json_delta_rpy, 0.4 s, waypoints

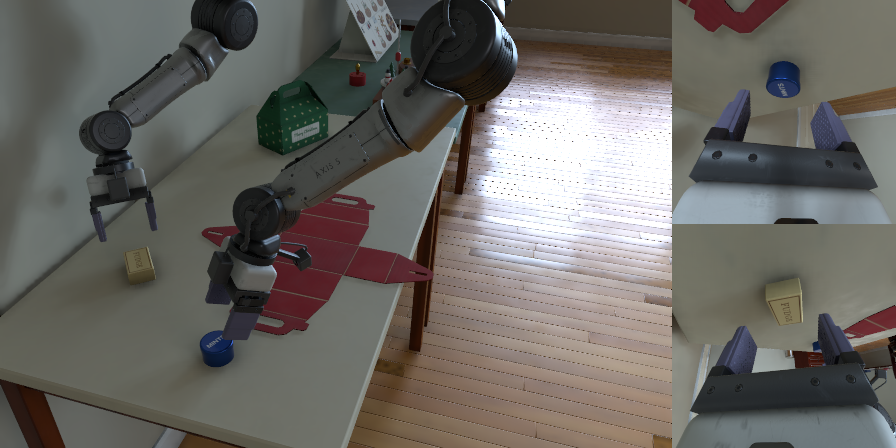R 327 -242 877, 27 33 -91, -78 63 0, 77. L 429 56 878, 34 -25 -91, 59 81 0, 76. Base. Camera 934 506 1452, -74 -40 -54, -47 88 0

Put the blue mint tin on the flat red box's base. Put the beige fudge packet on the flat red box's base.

{"right": {"position": {"x": 13.8, "y": 23.6, "z": -52.4}, "rotation": {"roll": 0.0, "pitch": 0.0, "yaw": -2.1}, "grip": 0.76}, "left": {"position": {"x": 17.1, "y": -13.2, "z": -52.3}, "rotation": {"roll": 0.1, "pitch": -0.1, "yaw": -0.1}}}
